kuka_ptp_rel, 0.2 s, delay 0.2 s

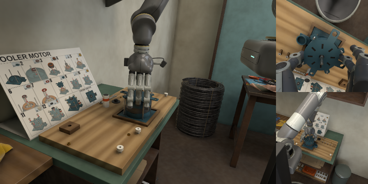R joints 33 45 32 120 -59 34 -79, 510 -36 114, 0 0 -100, -30 95 0, 99, tips 0 -64 176, 30 94 176, 0 59 178, -30 98 175. Torso joints 885. Camera 305 635 379, 28 -90 -34, -95 -32 6

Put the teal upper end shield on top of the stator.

PTP_REL {A1 -0.10, A2 0.09, A3 -0.07, A4 -0.05, A5 -0.05, A6 -0.05, A7 0.10}
GRIP(84.5)
SET_thumb({thumb_x 0.0, thumb_y -2.9, thumb_z 0.4})
SET_middle({middle_x 0.0, middle_y 5.2, middle_z 0.5})
